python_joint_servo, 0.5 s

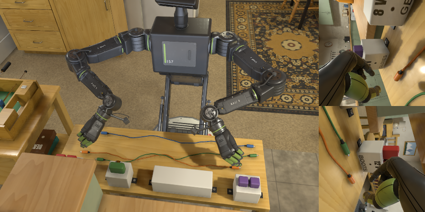R joints 93 53 -104 107 30 -86 46, 551 -364 69, 7 -70 -71, 100 4 5, 14, tips 15 26 125, 15 67 126, 6 44 74, -10 40 66, -21 39 60. L joints 90 40 -100 102 33 -99 52, 553 297 72, -1 71 -70, -100 -6 -5, 14, tips 15 -26 125, 15 -67 125, 6 -44 74, -10 -40 66, -21 -39 60. Torso joints 373. Base. Camera 1207 157 1047, -67 -17 -72, -18 98 -6
right.servo_j([1.618, 0.925, -1.820, 1.863, 0.528, -1.503, 0.796])
right.gripper.move(0.014)
right.move_thumb(0.015, 0.026, 0.125)
right.move_index(0.015, 0.067, 0.126)
right.move_middle(0.006, 0.044, 0.074)
right.move_ring(-0.010, 0.040, 0.066)
right.move_little(-0.021, 0.039, 0.060)
left.servo_j([1.575, 0.703, -1.754, 1.786, 0.575, -1.732, 0.900])
left.gripper.move(0.014)
left.move_thumb(0.015, -0.026, 0.125)
left.move_index(0.015, -0.067, 0.125)
left.move_middle(0.006, -0.044, 0.074)
left.move_ring(-0.010, -0.040, 0.066)
left.move_little(-0.021, -0.039, 0.060)
torso.move(0.373)
base.move(0.000, 0.000, 0.000)

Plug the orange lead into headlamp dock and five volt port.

right.servo_j([1.594, 0.914, -1.824, 1.843, 0.510, -1.488, 0.809])
right.gripper.move(0.003)
right.move_thumb(0.016, 0.036, 0.123)
right.move_index(0.016, 0.058, 0.124)
right.move_middle(0.006, 0.044, 0.072)
right.move_ring(-0.010, 0.040, 0.064)
right.move_little(-0.021, 0.039, 0.058)
left.servo_j([1.554, 0.693, -1.758, 1.779, 0.563, -1.729, 0.915])
left.gripper.move(0.003)
left.move_thumb(0.016, -0.038, 0.122)
left.move_index(0.016, -0.057, 0.122)
left.move_middle(0.006, -0.044, 0.072)
left.move_ring(-0.010, -0.040, 0.064)
left.move_little(-0.021, -0.039, 0.059)
